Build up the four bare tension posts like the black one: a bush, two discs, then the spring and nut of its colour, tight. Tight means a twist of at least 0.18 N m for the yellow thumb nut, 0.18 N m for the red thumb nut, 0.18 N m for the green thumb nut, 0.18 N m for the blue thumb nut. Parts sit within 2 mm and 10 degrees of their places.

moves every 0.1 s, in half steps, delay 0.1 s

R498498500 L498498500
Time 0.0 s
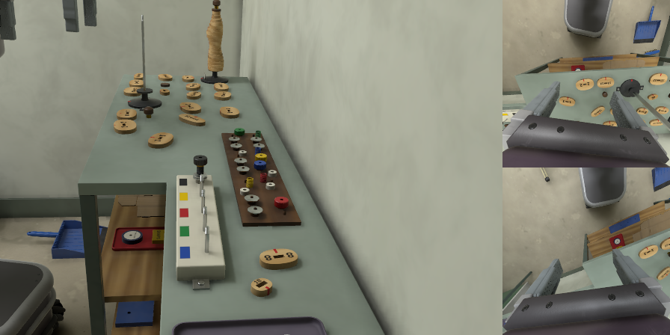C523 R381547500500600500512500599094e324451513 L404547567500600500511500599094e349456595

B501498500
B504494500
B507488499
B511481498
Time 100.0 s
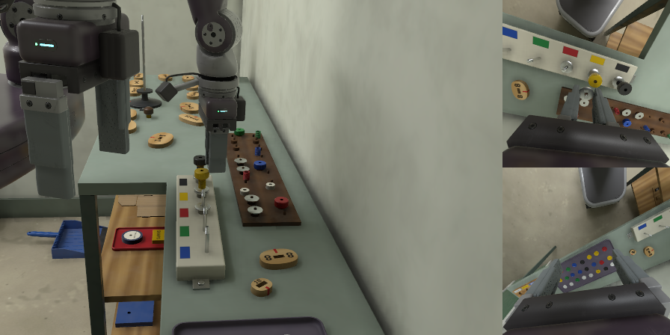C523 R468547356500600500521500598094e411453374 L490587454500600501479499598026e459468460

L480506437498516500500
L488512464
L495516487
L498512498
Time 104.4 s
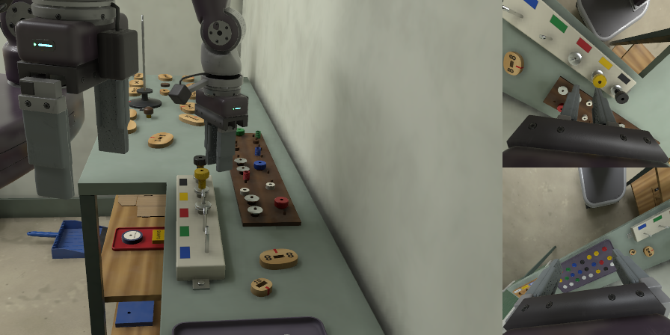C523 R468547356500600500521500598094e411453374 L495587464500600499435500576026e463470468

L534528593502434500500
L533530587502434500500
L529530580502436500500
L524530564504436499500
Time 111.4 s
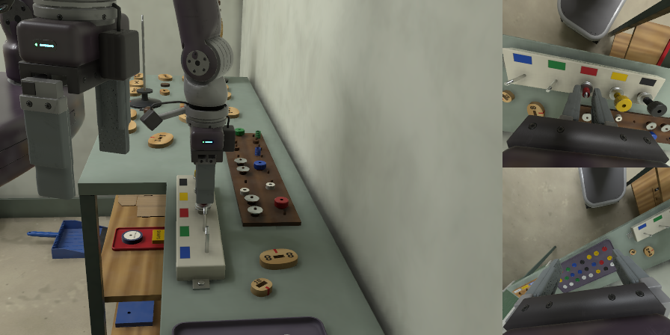C523 R468547356499600500521500598094e412452374 L488593445500600500486500599023e461470455

L566478533500500500515
L591502544
L596520549
L596528547500500500500
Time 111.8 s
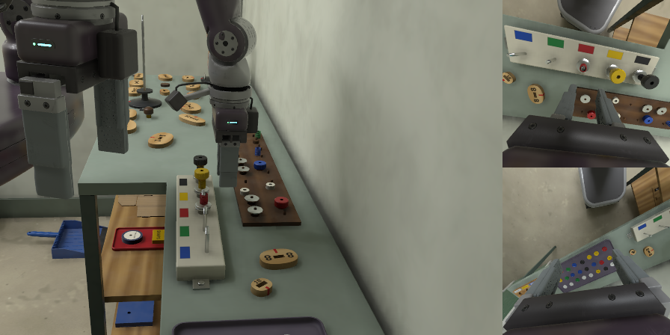C523 R468547356500600500521500598094e411452374 L502590452500600500486500599038e469474461

L587530543
L571532536
L555530529
L532528518
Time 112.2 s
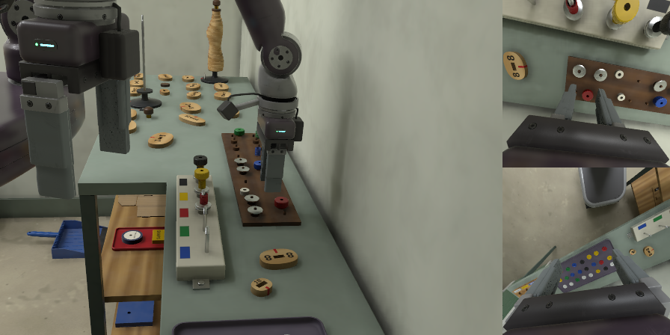C523 R468547356500600500521500598094e411452374 L519596461499600499487500599038e479484465

L514522507
L502512502
hold
hold
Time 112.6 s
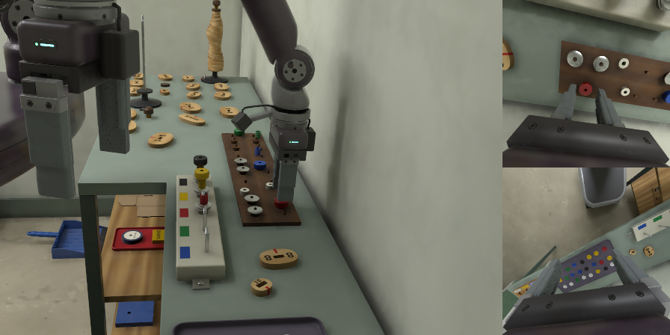C523 R468547356500600500521500598094e411452374 L522600462500600500487500599038e481487466

hold
hold
L498510498
L498518498
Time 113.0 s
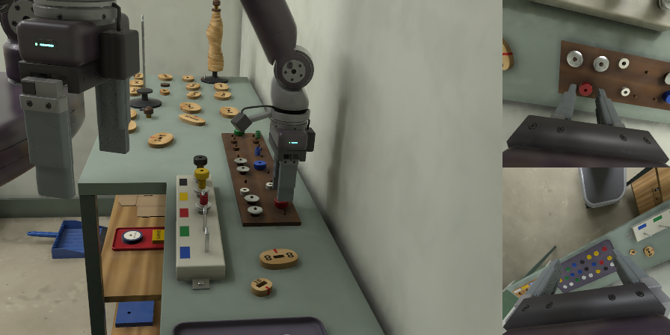C523 R468547356500600500521500598094e411452374 L522601462500600500487500599038e481487465

L498518498
L498510498
L498504500
hold
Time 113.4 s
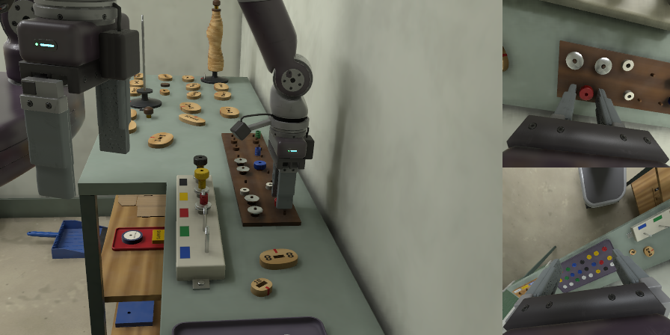C523 R468547356500600500521500598094e411452374 L522604462500600500487500599038e482489465

L498500500
L498498500500500500483
L498498500
hold
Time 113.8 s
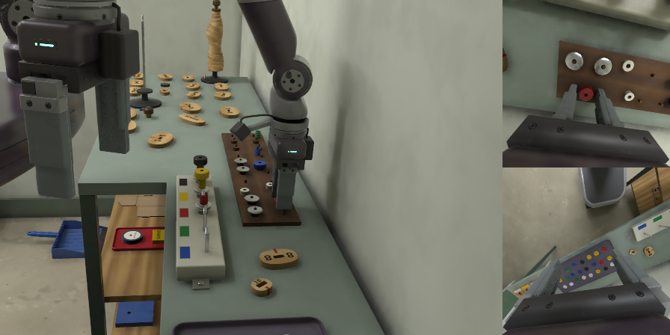C523 R468547356500600500521500598094e411452374 L522604462500600500487500599025e482489465

hold
hold
L498498500500500500495
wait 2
L498476498
L491454496
L461442482
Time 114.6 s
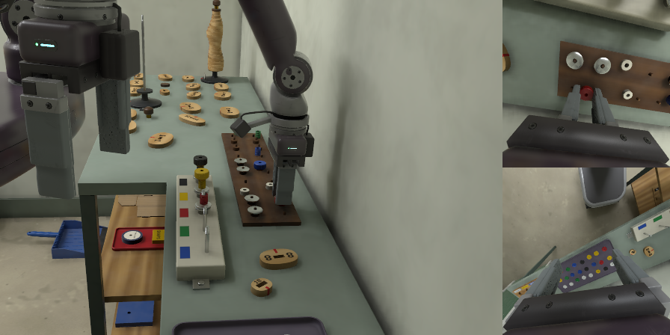C523 R468547357499600500521500598094e411452374 L522600462500600500487500599025e480486465

L430442468
L409448458
L405456455
L405464455
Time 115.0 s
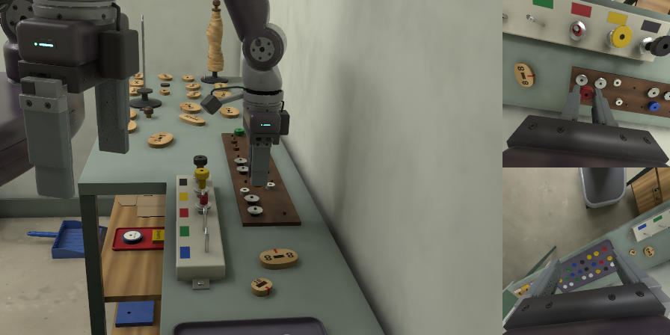C523 R468547356499600500521500598094e411452374 L505589454501600500486500599025e468473461

L409472458
L421482464
L436492471
L462506484
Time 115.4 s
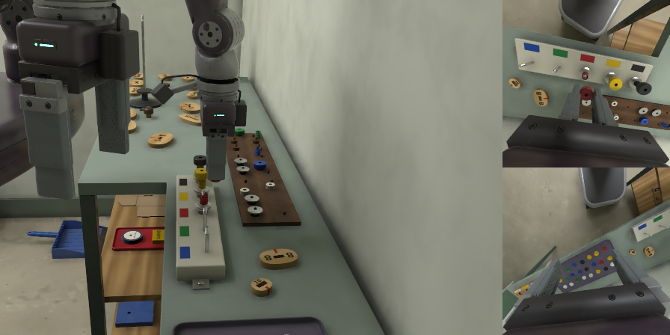C523 R468547356499600500521500598094e412452374 L489585446501600500486500599025e457467457

L482516494
L496512499
hold
hold
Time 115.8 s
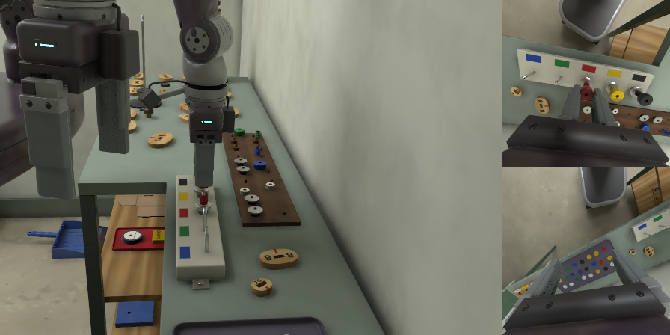C523 R468547356500600500521500598094e412452374 L488587445500600500486500599025e458468456

hold
hold
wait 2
L500504502500484500500
L500510502500468500500
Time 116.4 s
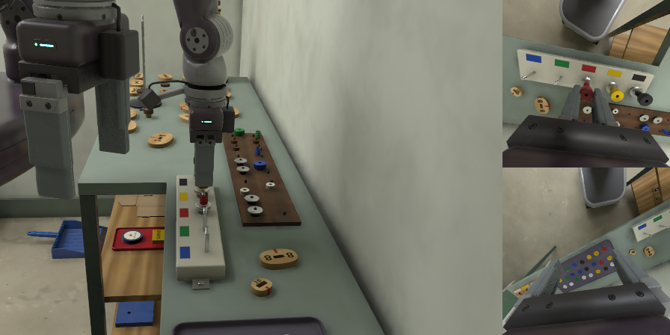C523 R468547356500600500521500598094e412452374 L487587445500600500485500599025e458468455

L498510502500460500500
L498508500500460500500
L498504500502460498500
L498502500502460498500
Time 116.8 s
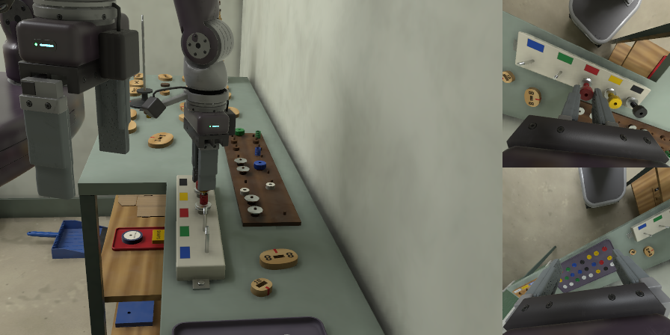C523 R468547356500600500521500598094e412452374 L488589445500600500461500592025e460469455

L500500500500454500500
L500500500498458500500
L500500500500510500500
L498500500500570500500
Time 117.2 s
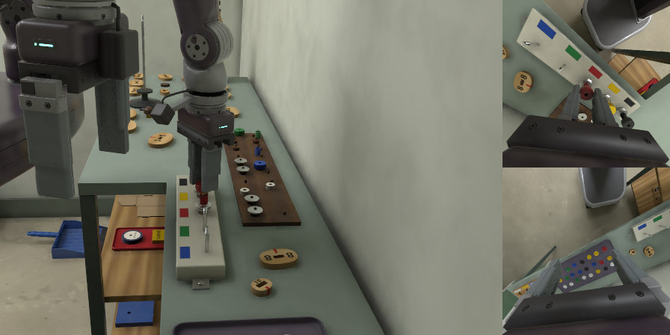C523 R468547356500600500521500598094e412452374 L488590445500600500436500577025e460469455

L498500500500604500500
L498500500498612500500
L498500500498614500500
L498500500500610500500
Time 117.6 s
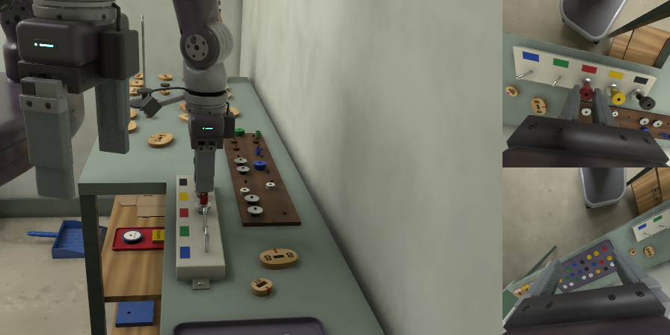C523 R468547356500600500521500598094e412452374 L488590445500600500503500600025e460469455

L498500500500612500500
L498500500500612500500
L498500500500610500500
L498500502500612500500
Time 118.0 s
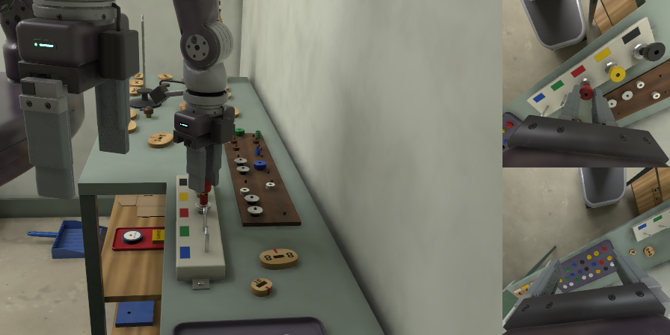C523 R468547356500600500521500598094e412452374 L488590445500600500574500567025e460469455

L498500502500614500500
L498500502500612500500
L498500502498610500500
L500500502498612500500
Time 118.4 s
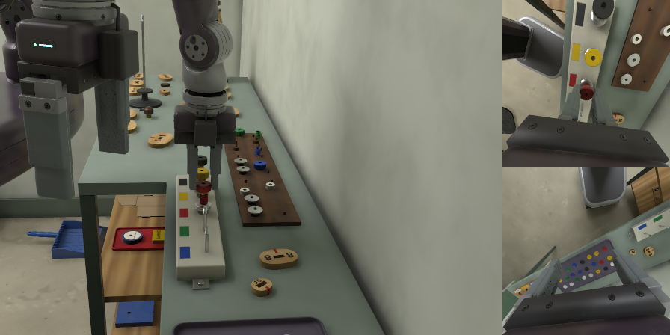C523 R468547356500600500521500598094e412452374 L487590445500600500600500492025e460469455

L500500502500612500500
L500500502500612500500
L500500502500610500500
L500500502500610498500
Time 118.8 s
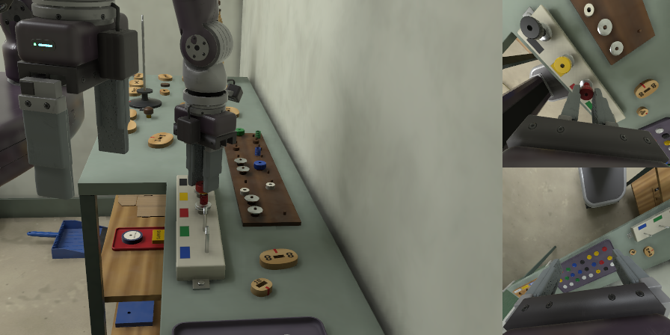C523 R468547356500600500521500598094e412452374 L487590445500600500563500422025e460470455

L500500502500612498500
L500500500500606500500
L500500500500566500500
hold
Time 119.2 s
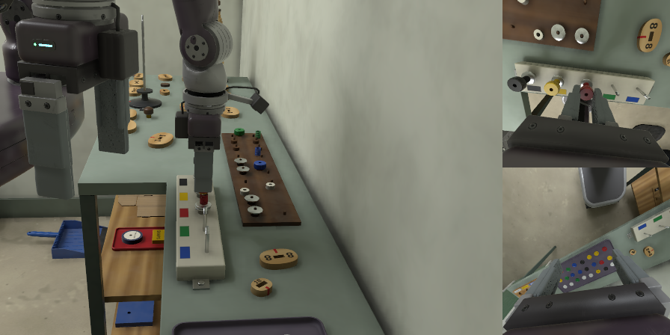C523 R468547356500600500521500598094e412452374 L487590445500600500493500400025e460470455

hold
hold
L500500500500454500510
L500500500500408498508
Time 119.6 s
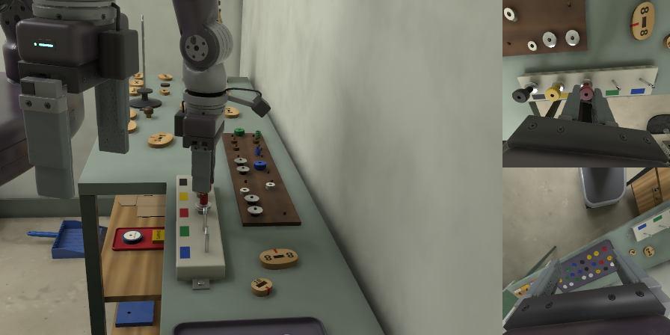C523 R468547356500600500521500598094e412452374 L487590445500600500491500400025e460470455

L500500500500386498500
L498500500500384500500
L498498502500384500500
L498498502500384500500
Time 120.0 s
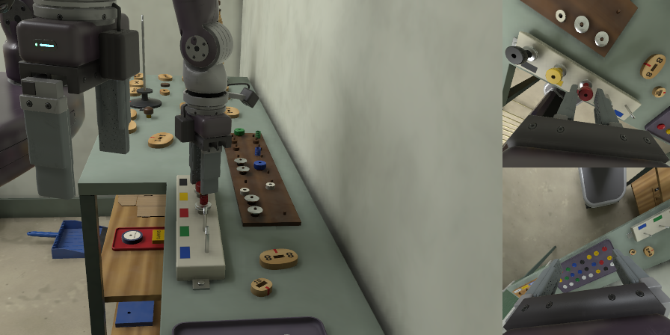C523 R468547356500600500521500598094e412452374 L488590445500600500565500424033e460470455

L498498500500384500500
L498500500502384500500
L498498500502384500500
L498498500500386500500
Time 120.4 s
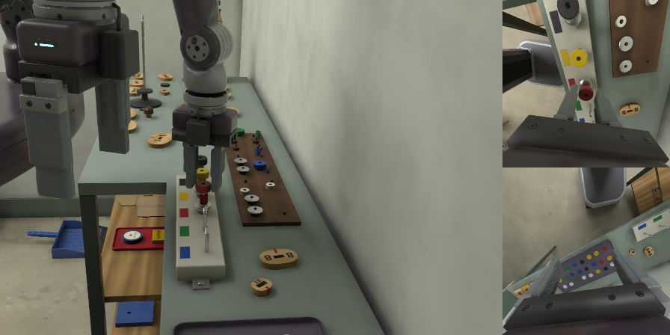C523 R468547356500600500521500598094e412452374 L488590445500600500600500499033e460470455

L498498500500386500500
L498500500500386500500
L498500500500386500500
L498498500500384500500
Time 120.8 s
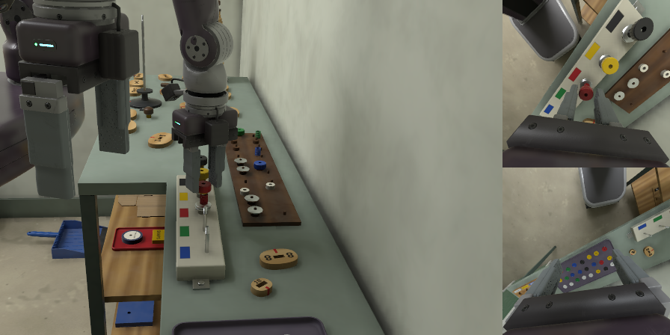C523 R468547356500600500521500598094e412452374 L488590445500600500569500573033e460470455

L498498500500384500500
L498498500500384500500
L498498500500386500500
L498498500500386500500
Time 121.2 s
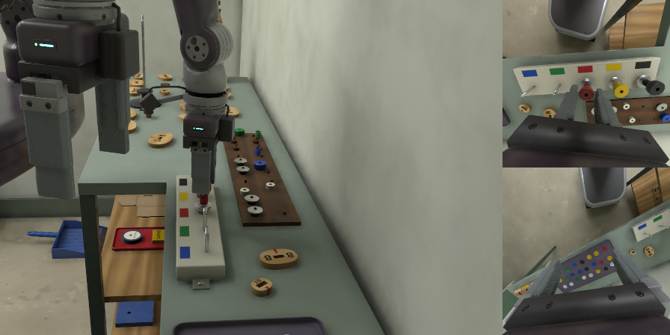C523 R468547356500600500521500598094e412452374 L488590445500600500492500600033e460470455

L498498500502386500500
L500500502502384500500
L500500500500384500500
L498498500500384498500
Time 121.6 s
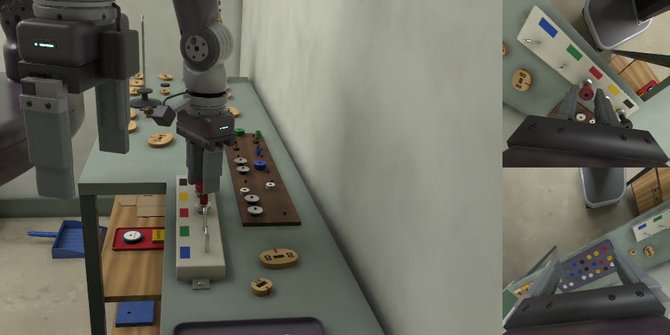C523 R468547356500600500521500598094e412452374 L488590445500600500421500561033e460470455

L498498500500386498500
L498498500500386500500
L498498500500384500500
L498498500502384500500
